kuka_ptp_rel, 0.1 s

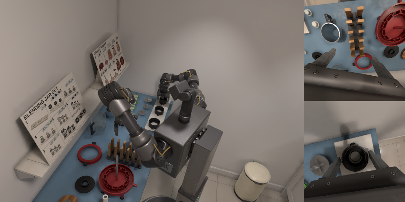R joints 96 62 -123 78 -63 -12 -1, 510 -641 52, 11 -33 -94, -95 -32 0, 84. L joints 138 6 -126 122 -41 27 -158, 411 80 270, 0 0 -100, 0 100 0, 110. Torso joints 783. Base. Camera -280 976 1364, 39 -70 -60, -83 -55 10

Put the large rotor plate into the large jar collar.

R: PTP_REL {A1 1.38, A2 0.45, A3 0.31, A4 0.73, A5 -1.55, A6 -0.02, A7 0.00}
L: PTP_REL {A1 0.02, A2 0.03, A3 0.01, A4 0.06, A5 0.01, A6 -0.03, A7 0.02}
